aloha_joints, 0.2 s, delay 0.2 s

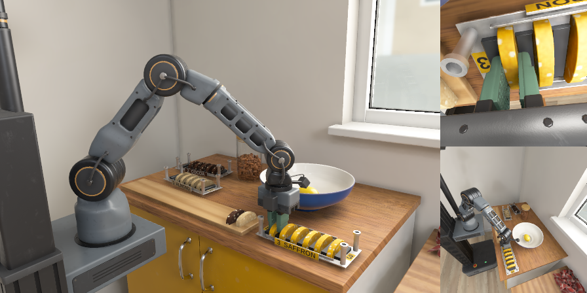R joints 51 32 102 0 46 -49, 352 -359 933, -1 0 -100, -2 -100 0, 14. Torso joints 518. Base. Camera -378 -805 1362, 73 64 -24, 65 -76 -3
[0.886, 0.556, 1.783, -0.006, 0.805, -0.860, 0.14, 0.518, 0.000, 0.000, 0.000]

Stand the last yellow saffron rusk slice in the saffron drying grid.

[0.886, 0.555, 1.785, -0.006, 0.805, -0.860, 0.21, 0.518, 0.000, 0.000, 0.000]
